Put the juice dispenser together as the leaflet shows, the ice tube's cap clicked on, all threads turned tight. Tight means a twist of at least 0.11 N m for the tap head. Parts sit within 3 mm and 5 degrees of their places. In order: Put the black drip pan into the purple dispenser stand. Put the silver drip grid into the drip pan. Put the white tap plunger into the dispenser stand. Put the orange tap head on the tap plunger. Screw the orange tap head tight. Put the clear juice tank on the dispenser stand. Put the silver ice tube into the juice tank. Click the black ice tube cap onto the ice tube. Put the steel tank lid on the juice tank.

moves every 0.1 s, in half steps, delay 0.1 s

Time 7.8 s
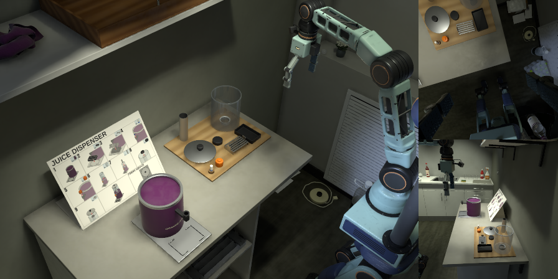C543 R591750606500600501572499569138e637688532

hold
B502502500
B509508500
B518515500
B526522499
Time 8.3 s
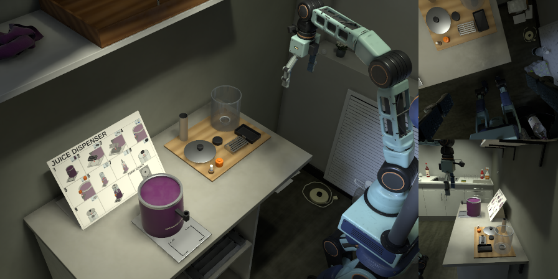C543 R586749607500600501572500569138e632688532

B532527499
B536531499
B537532499
B537532499
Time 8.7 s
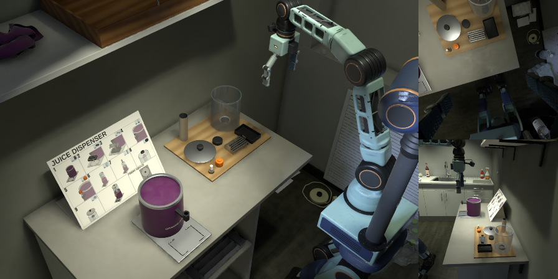C543 R567750609500600500572499569138e613688534

B535530500
B531526500
B524521499
B515514499
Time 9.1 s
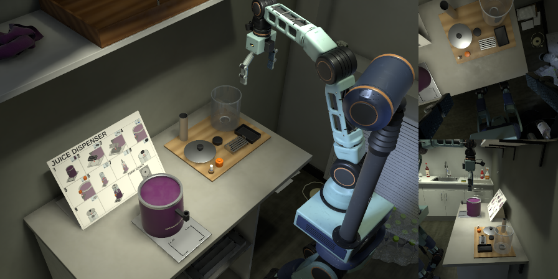C543 R550750611501600500572499569138e598688536

B507506500
hold
hold
hold
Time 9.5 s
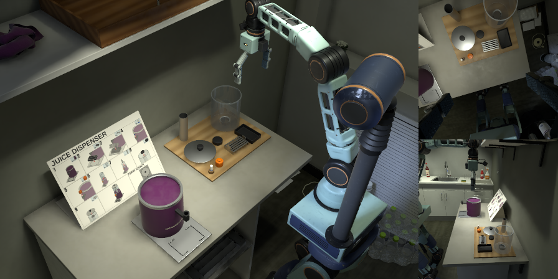C543 R547750611501600500572499569138e592688536

hold
hold
hold
R502490503500496500500
R506486508499490503488
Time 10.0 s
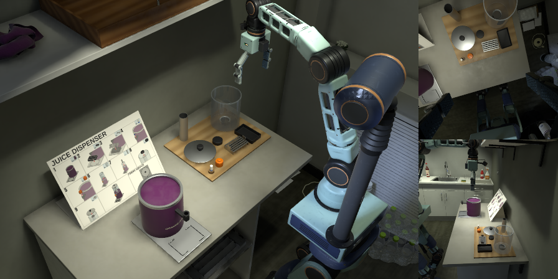C543 R547749611501600500571499570138e592688536

R510512518498480504500
R514544524497472507480
R515566529496468508500
R518568529496466508490
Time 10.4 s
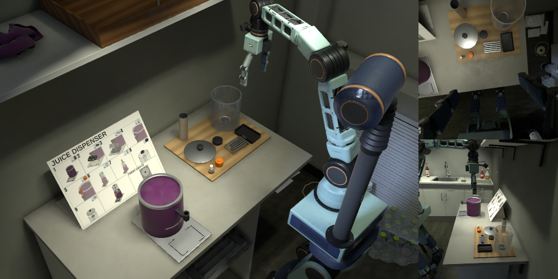C543 R550756616496600498557504582117e593689540

R518568529497464509500
R516570530498464508486
R518570529497466507500
R518570529496466508486
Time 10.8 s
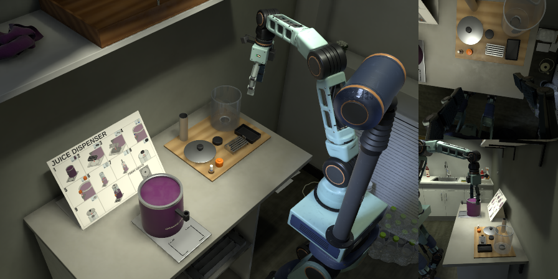C543 R553772622492599493532509594098e592692547

R518568529497464509500
R518568529498464508486
R518570529498464508500
R516570530500466510486
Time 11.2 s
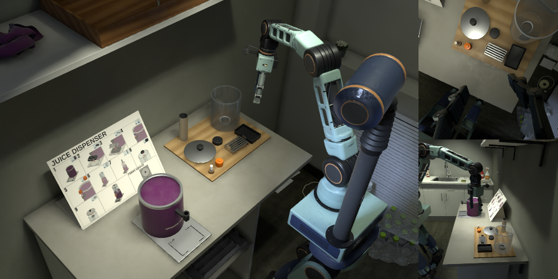C543 R557785628489599488508513599078e592695554

R516568530501466512500
R518568529501466512486
R518570529501466512500
R519570531502466513486
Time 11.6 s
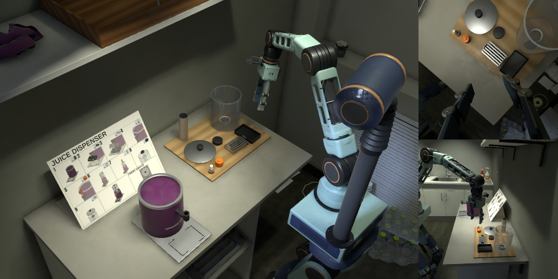C543 R561802635484597483478513597058e593703567

R518568529502466513500
R518570529502466513486
R518568529502466513500e510546549
R518568529502466513486
